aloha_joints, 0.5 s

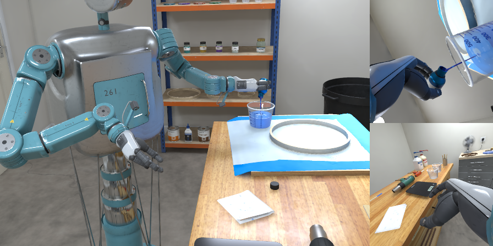R joints 42 39 -66 130 -4 -80 132, 474 -82 149, 49 62 -61, 79 -61 0, 39, tips 11 7 124, 21 83 125, 5 40 64. L joints -52 36 30 138 -45 -67 19, 233 604 188, -7 98 -19, -97 -11 -23, 35, tips 15 -21 124, 21 -71 125, 4 -71 125. Torso joints 396. Camera 1312 -589 660, -75 54 -37, 60 80 -4
[-0.899, 0.629, 0.527, 2.406, -0.791, -1.178, 0.324, 0.37, 0.015, -0.021, 0.124, 0.021, -0.071, 0.125, 0.004, -0.071, 0.125, 0.733, 0.674, -1.144, 2.264, -0.066, -1.388, 2.299, 0.40, 0.011, 0.007, 0.124, 0.021, 0.083, 0.125, 0.005, 0.040, 0.064, 0.396]

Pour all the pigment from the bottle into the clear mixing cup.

[-0.902, 0.605, 0.471, 2.366, -0.974, -1.111, 0.297, 0.22, 0.018, -0.054, 0.113, 0.020, -0.048, 0.118, 0.004, -0.058, 0.121, 0.733, 0.675, -1.144, 2.263, -0.066, -1.387, 2.300, 0.41, 0.010, 0.007, 0.124, 0.021, 0.083, 0.125, 0.005, 0.040, 0.064, 0.396]
